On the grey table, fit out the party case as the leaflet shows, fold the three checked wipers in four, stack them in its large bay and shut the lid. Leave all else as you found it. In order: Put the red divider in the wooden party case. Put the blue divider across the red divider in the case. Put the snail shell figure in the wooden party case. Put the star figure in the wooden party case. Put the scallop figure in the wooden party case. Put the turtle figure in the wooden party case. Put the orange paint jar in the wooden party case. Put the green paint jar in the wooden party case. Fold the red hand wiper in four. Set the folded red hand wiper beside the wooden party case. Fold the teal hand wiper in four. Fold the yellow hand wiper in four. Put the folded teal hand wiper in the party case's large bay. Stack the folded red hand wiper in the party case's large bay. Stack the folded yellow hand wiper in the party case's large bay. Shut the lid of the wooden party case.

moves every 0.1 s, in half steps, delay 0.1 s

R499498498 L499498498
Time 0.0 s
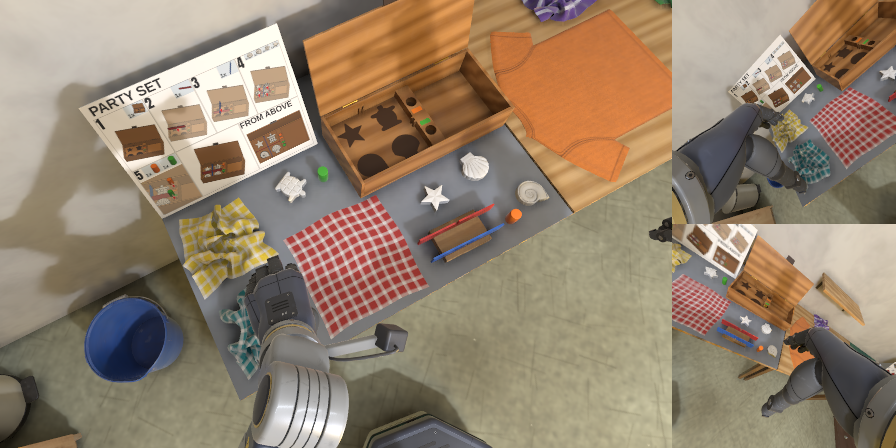C572 R612635278500600500466500594096t515488623i521606624m504606625r487607622l472604602e663646234 L485649268500600500534500406096t515512623i521394624m504394625r487393622l472396602e457640188

R499494498 L499494498
R499480496e498482501 L501480496e501482502
R499462496e498464501 L501464496e500466500
R499450496e496454501 L499450496e503456501
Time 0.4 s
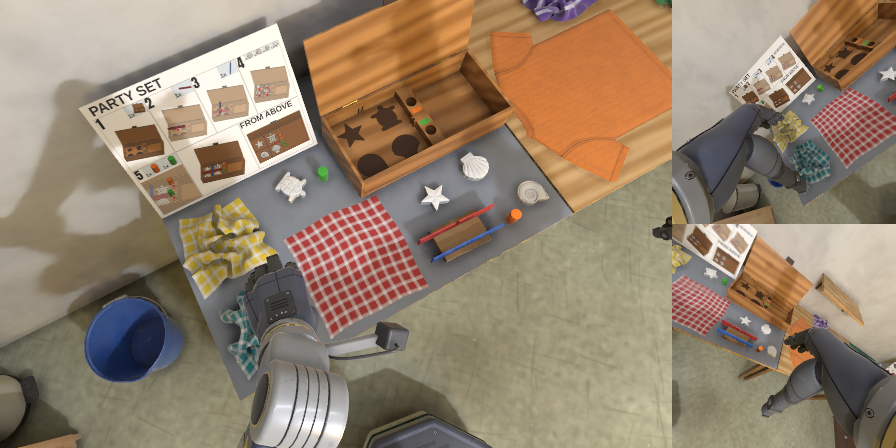C572 R612632278500600500466500594096t515488623i521606624m504606625r487607622l472604602e663644235 L485646268500600500534500406096t515512623i521394624m504394625r487393622l472396602e457638188

R501454496e497458503 L499454496e503460503
R499456498e499458503 L499456498e501460504
R499458498e498458501 L499458498e501460502
R499462498e498462501 L499462498e500462500
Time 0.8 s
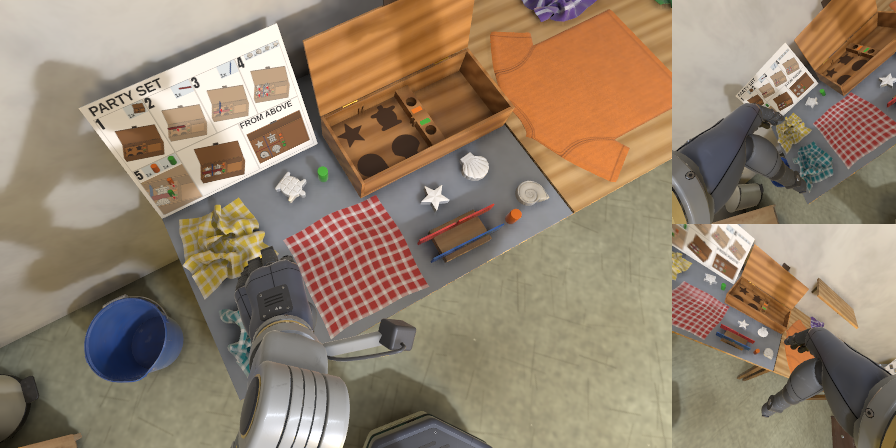C572 R612622278500600500466500594096t515488623i521606624m504606625r487607622l472604602e663634235 L485636268500600500534500406096t515512623i521394624m504394625r487393622l472396602e457629188

R501472496e502472499 L499474496e497470499
L499488496e498482501
hold
hold
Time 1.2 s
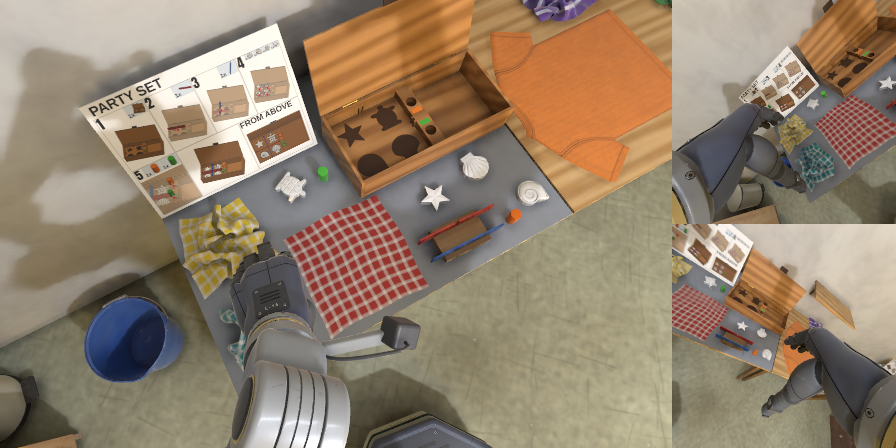C572 R613617277500600500466500594096t515488623i521606624m504606625r487607622l472604602e663628234 L485631268500600500534500406096t515512623i521394624m504394625r487393622l472396602e457622188

hold
hold
hold
B505497501
B512492503
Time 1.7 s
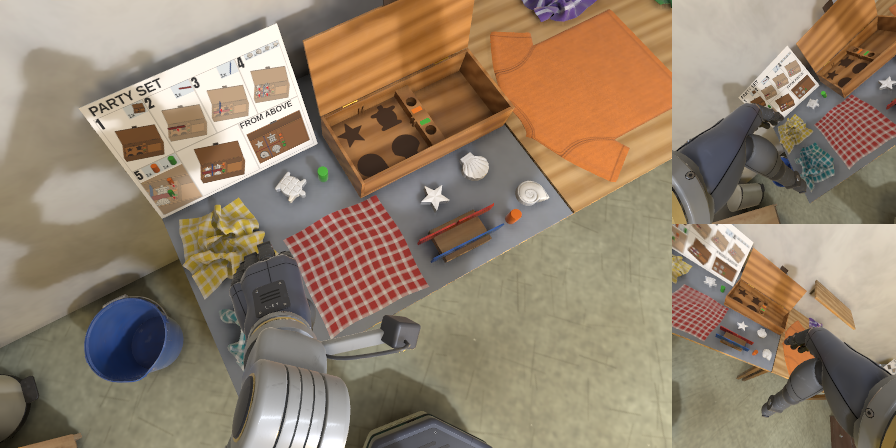C572 R613617277500600500466500594096t515488623i521606624m504606625r487607622l472604602e663628234 L485631268500600500534500406096t515512623i521394624m504394625r487393622l472396602e457622188

B520488505
B527484506
R502502506 B534479507
B539475509
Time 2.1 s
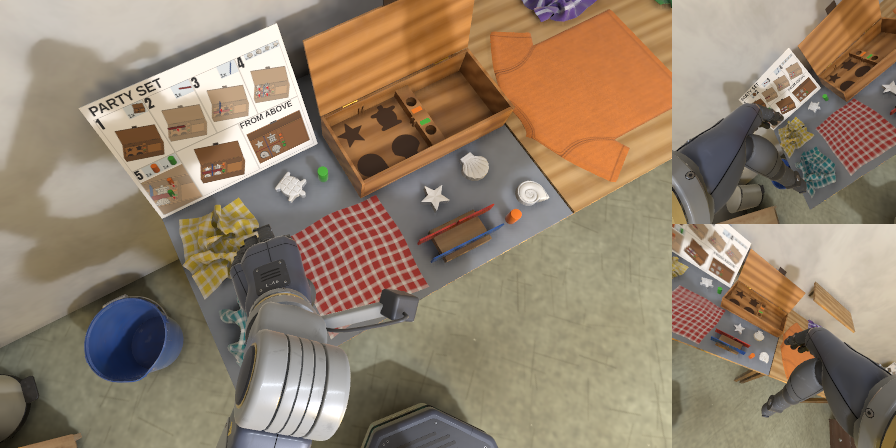C572 R612617286500600500465500593096t515488623i521606624m504606625r487607622l472604602e664628245 L485631275500600500535500407096t515512623i521394624m504394625r487393622l472396602e458622196

B544473510
B548470511
B552468512
B554467512
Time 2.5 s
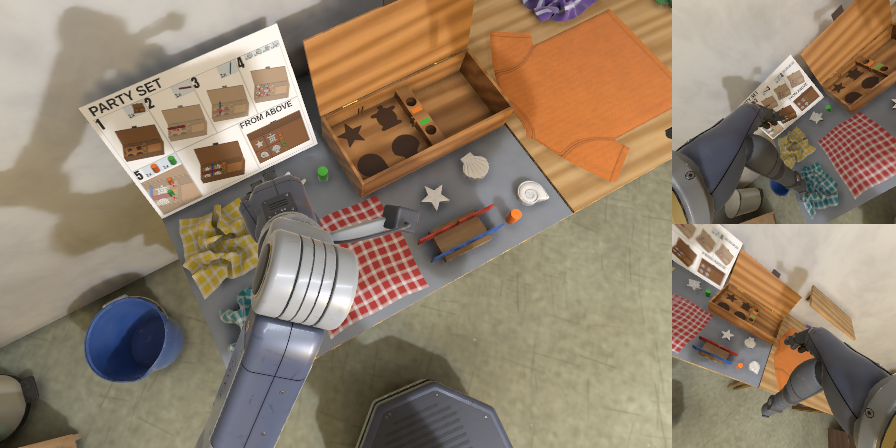C572 R613617310500600500462500592096t515488623i521606624m504606625r487607622l472604602e665628269 L486631294500600500538500408096t515512623i521394624m504394625r487393622l472396602e461622214

B556466512
B557465513
B556466513
B554467512
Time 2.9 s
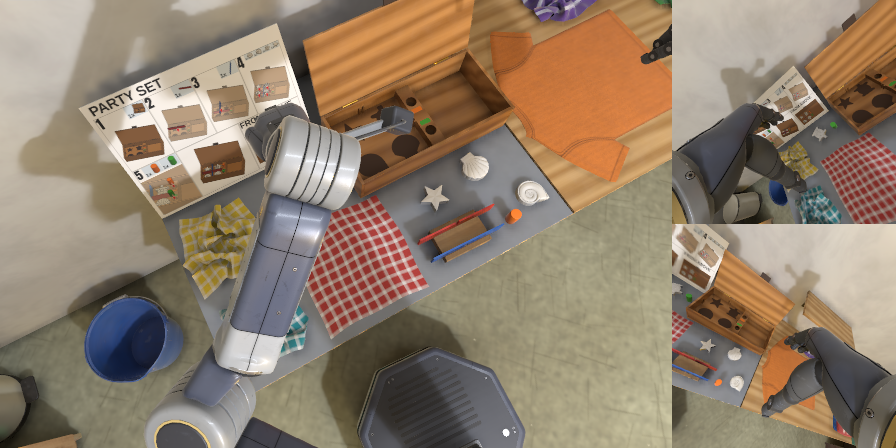C572 R612617339500600500458500591096t515488623i521606624m504606625r487607622l472604602e666628300 L485631319500600500542500409096t515512623i521394624m504394625r487393622l472396602e463622237

B552468512
B548470511
B544473510
B539476509
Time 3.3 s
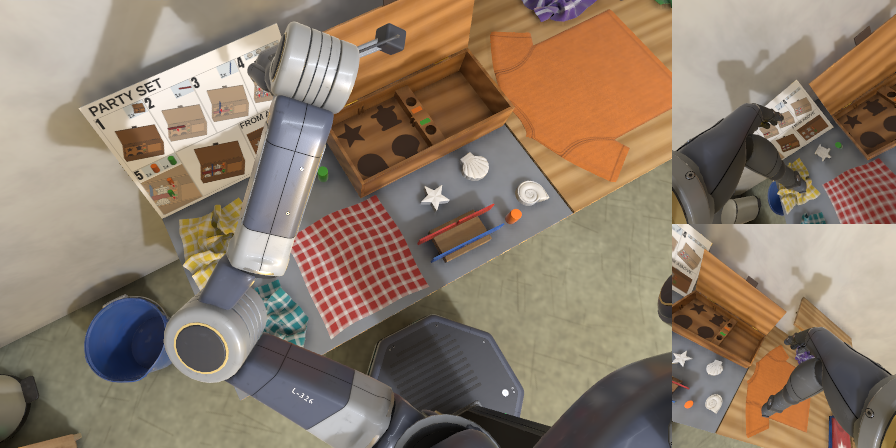C572 R610617367500600500455500589096t515488623i521606624m504606625r487607622l472604602e665628330 L484631343500600500545500411096t515512623i521394624m504394625r487393622l472396602e465622260

B533480508
L498498494 B526484506
B519488504
B512492502
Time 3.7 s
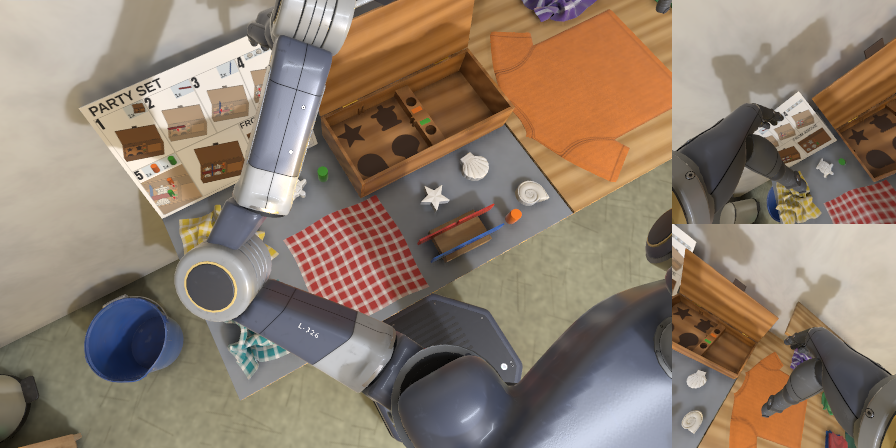C572 R608617385500600500453500588096t515488623i521606624m504606625r487607622l472604602e664628349 L483631358500600500547500412096t515512623i521394624m504394625r487393622l472396602e466622274

hold
hold
hold
hold
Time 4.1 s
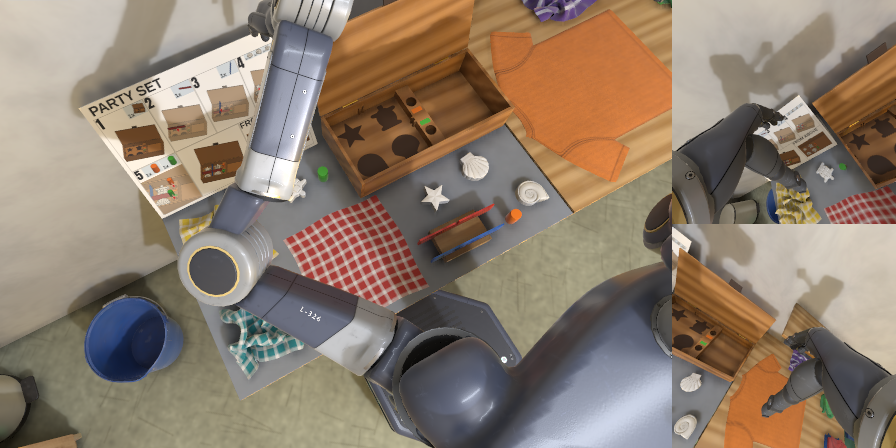C572 R608617389500600500453500588096t515488623i521606624m504606625r487607622l472604602e664628353 L483631361500600500547500412096t515512623i521394624m504394625r487393622l472396602e466622277

hold
hold
hold
hold
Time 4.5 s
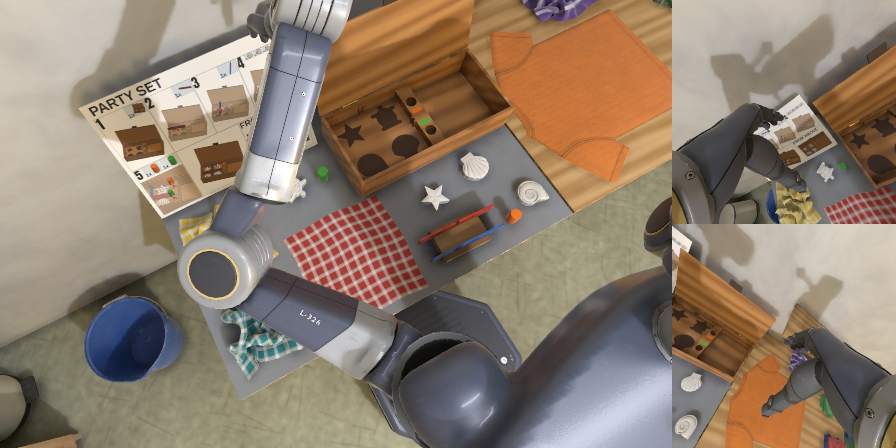C572 R607617389500600500453500588096t515488623i521606624m504606625r487607622l472604602e664628353 L483631361500600500547500412096t515512623i521394624m504394625r487393622l472396602e466622277

hold
hold
hold
Rr500499500
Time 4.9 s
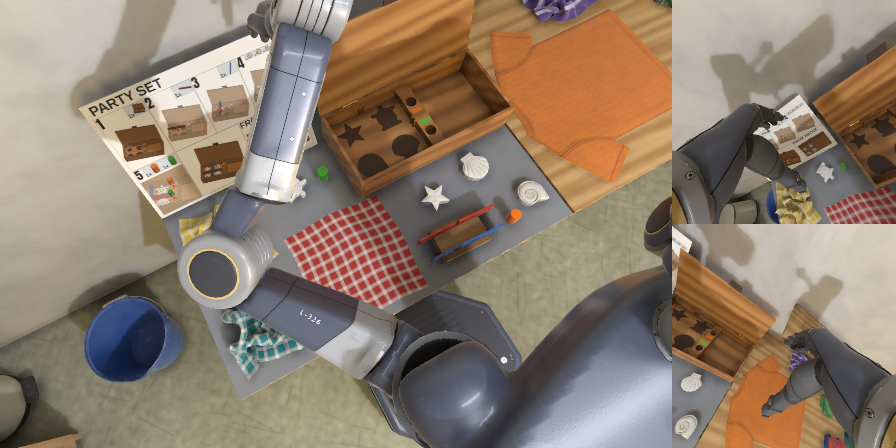C572 R608617388500600500453500588096t515488623i521606624m504606625r487607622l472604602e664628353 L483631360500600500547500412096t515512623i521394624m504394625r487393622l472396602e466622277

Ri501500500m501500500r500480501l501492504
Ri502500500m502500500r501448487l503463506
Ri502500500r502438457l507439486
Rr502459447l506448460
